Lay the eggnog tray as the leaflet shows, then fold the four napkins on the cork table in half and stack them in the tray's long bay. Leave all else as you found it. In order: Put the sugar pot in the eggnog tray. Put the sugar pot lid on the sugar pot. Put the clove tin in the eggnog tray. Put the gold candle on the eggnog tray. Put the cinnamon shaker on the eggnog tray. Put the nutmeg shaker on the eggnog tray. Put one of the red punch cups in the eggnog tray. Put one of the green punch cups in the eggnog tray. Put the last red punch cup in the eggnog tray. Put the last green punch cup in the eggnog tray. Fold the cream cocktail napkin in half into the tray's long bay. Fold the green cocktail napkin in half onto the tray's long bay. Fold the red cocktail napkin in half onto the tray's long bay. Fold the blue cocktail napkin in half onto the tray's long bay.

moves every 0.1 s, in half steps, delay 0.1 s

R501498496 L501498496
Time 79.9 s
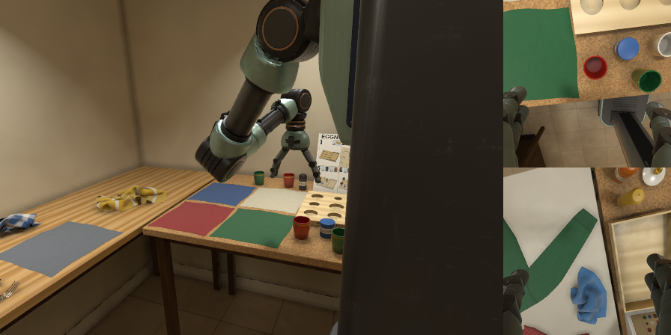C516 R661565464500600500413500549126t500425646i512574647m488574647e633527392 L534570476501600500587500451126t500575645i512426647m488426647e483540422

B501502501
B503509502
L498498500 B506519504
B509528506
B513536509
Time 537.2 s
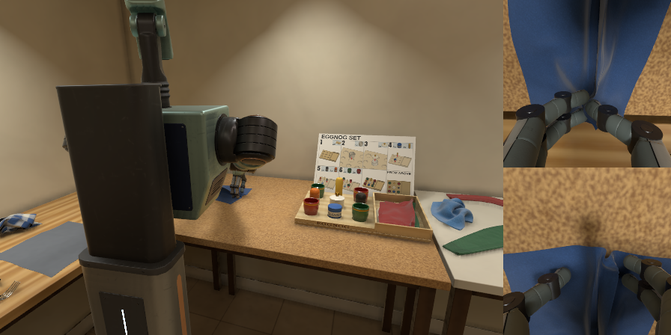C516 R483621578497600500464499407057t500473645i512548646m488547647e492560498 L441611594500600501464501407000t500507643i512494645m488494645e415563518

Ri500486500m500486500
Ri500489501m500489501
Ri500489501m500489501
R501504496i500490501m500490501
Ri500489501m500490501
R501504496502500500500i500489501m500489500
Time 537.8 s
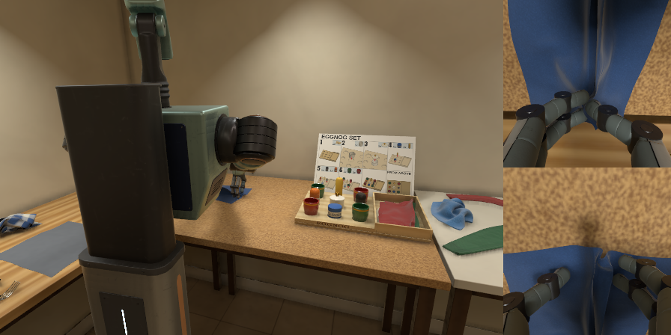C516 R483621577497600500465498407050t500472645i512542647m488536648e492559498 L441611593500600501464501407000t500507643i512494645m488494645e415563518

R502504499i500488500m500488499 L500498498
Ri500488500m500488499
Ri500488500m500489499
Rm500490499
Ri500487499
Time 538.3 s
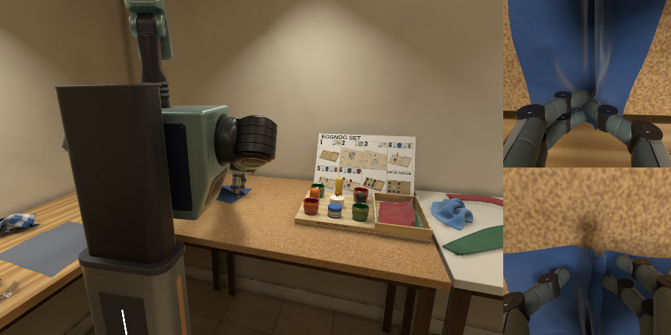C516 R483621577496600499465498406041t500472645i512539648m488522647e492560498 L441611593500600501464501407000t500507643i512494645m488494645e415563518

hold
Ri500487499
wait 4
Ri500488499
hold
R502504500
hold
R502502500i500488500
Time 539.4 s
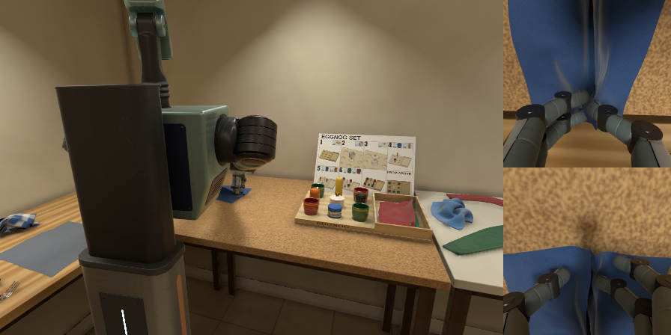C516 R483621577496600499465498407036t500472645i512537648m488515647e492560498 L441611593500600501464501407000t500507643i512494645m488494645e415563518

hold
R502502499i500488499
Ri500488499
Ri500487499
Ri500488499
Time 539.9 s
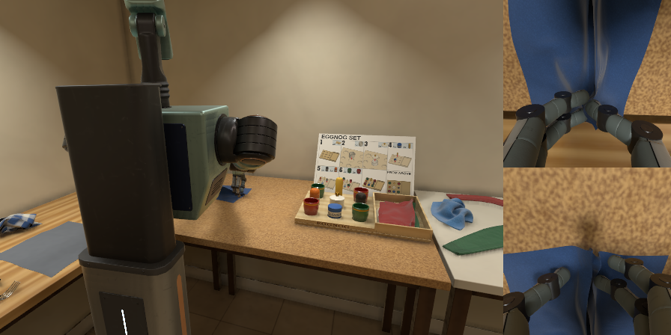C516 R483621577496600499465498407033t500472645i512530648m488515647e492560498 L441611593500600501464501407000t500507643i512494645m488494645e415563518

Ri500488499
Ri500488498
Ri500489498
hold
hold
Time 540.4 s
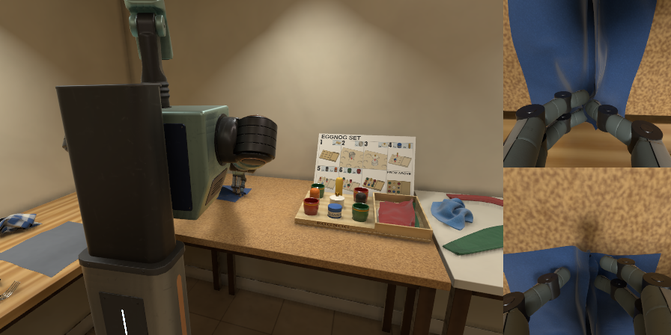C516 R483621577496600500465498407029t500472645i512521648m488515647e492560498 L441611593500600501464501407000t500507643i512494645m488494645e415563518

hold
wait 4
Ri500508499
hold
hold
hold
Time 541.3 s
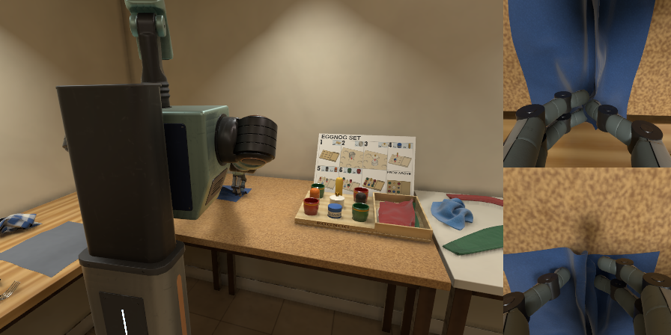C516 R483621578497600500465499407028t500473645i512521646m488515647e492560498 L441611594500600501464501407000t500507643i512494645m488494645e415563518

hold
hold
hold
hold
Ri500501501
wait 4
R501500494498500500500
hold
R500502494498500501500
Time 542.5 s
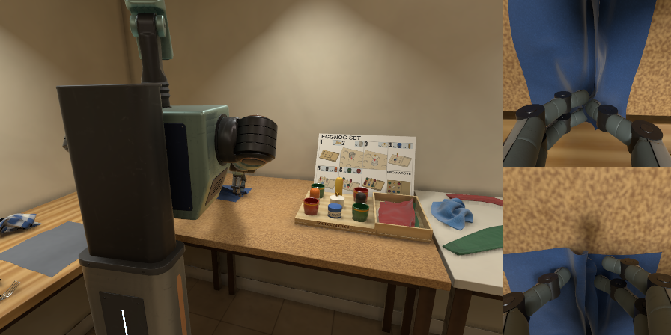C516 R483621578497600500465499406030t500473645i512524646m488515647e492560498 L441611594500600501464501407000t500507643i512494645m488494645e415563518

hold
hold
hold
R500502492t500508500
Rt500510501
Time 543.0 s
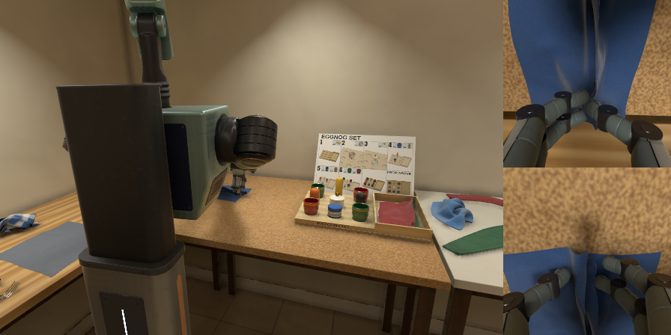C516 R483621578496600499465498407030t500473645i512525647m488515647e493559498 L441611593500600501464501407000t500507643i512494645m488494645e415563518

hold
Rt500509502
Rt500509501
Rt500511500
Rt500515497
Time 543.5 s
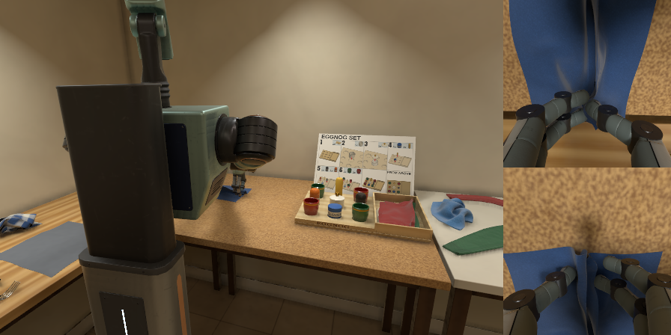C516 R484621578497600500464499407024t500479648i512526647m488515647e492559498 L441611593500600501464501407000t500507643i512494645m488494645e415563518

Rt500519494
Rt500521490
Rt500516491
Rt500501498
Rt500491504
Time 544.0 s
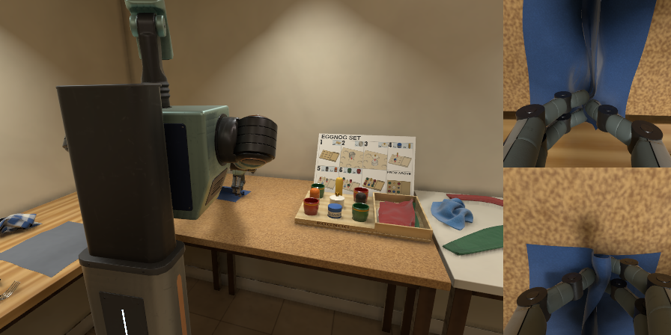C516 R483621577496600499465498406001t500501640i512524646m488515647e492559498 L441611593500600501464501407000t500507643i512494645m488494645e415563518

Rt500488505
Rt500490504
hold
Rt500496501
Rt500494502
Rt500496502i500501501
R501498496t500503501i500496501m500495500
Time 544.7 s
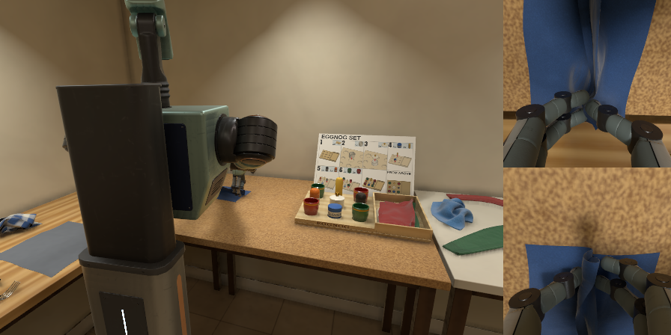C516 R483621577496600499465497406012t500489644i512523646m488514646e492559498 L441611593500600501464501407000t500507643i512494645m488494645e415563518

R501496496
R501496496t500504500i500495500
R501494496t500505500i500494500m500495500
Rt500505500i500494500m500495500
R501494496t500505500i500494500m500494500
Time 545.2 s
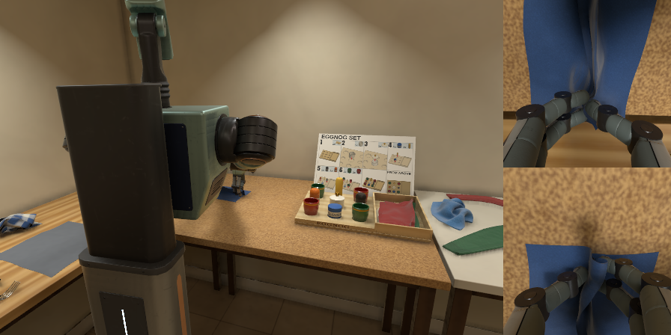C516 R483621577496600498465497407004t500493646i512518647m488510647e492559498 L441611594500600501464501407000t500507643i512494645m488494645e415563518

Rt500505499i500494499m500493499
Ri500494500m500492499
Rt500502499i500494499m500496498
Ri500494500
Ri500494500
